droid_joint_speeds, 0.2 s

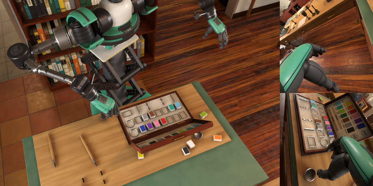R joints 114 117 -111 135 88 -55 -10, 349 -348 87, -1 2 -100, 89 45 0, 37, tips 16 11 124, 15 82 125, 6 44 74, -10 40 66, -22 39 59. L joints 94 94 -82 128 70 -63 39, 448 342 148, 1 0 -100, -100 -1 -1, 96, tips 15 12 123, 21 -106 124, 4 -106 125, -13 -107 122, -28 -104 102. Torso joints 242. Base. Camera 903 -722 1075, -42 44 -79, 72 69 0

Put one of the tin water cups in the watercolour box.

[0.06, 0.51, -0.15, 0.04, 0.27, -0.16, -1.10, 0.61, 0.000, 0.000, 0.000, 0.000, 0.000, 0.000, 0.000, 0.000, 0.000, 0.000, 0.000, 0.000, 0.000, 0.000, 0.000, -0.01, 0.00, -0.01, 0.00, -0.01, 0.01, 0.01, 0.00, 0.000, 0.000, 0.000, 0.000, 0.000, 0.000, 0.000, 0.000, 0.000, 0.000, 0.000, 0.000, 0.000, 0.000, 0.000, 0.004, 0.000, 0.000, 0.00]
